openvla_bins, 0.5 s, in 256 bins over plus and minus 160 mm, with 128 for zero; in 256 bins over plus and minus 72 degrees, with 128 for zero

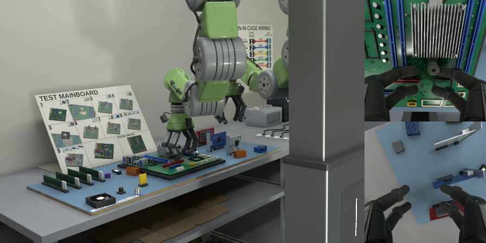R 190 -9 1722, 4 99 16, -87 11 -47, 56, tips 19 -36 146, 18 36 147, -18 36 147, -18 -36 147. L -2 117 1480, 5 98 17, 71 -15 69, 29, tips 18 25 132, 18 -20 130, -18 -19 131, -18 19 130. Base. Camera 1258, -4 -99 -16

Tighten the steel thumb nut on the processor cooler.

128 128 127 128 128 128 113 128 128 128 128 128 128 128 128 128 128 128 128 125 124 152 128 128 128 46 128 127 128 128 128 128 128 128 128 128 128 128 128 128 128
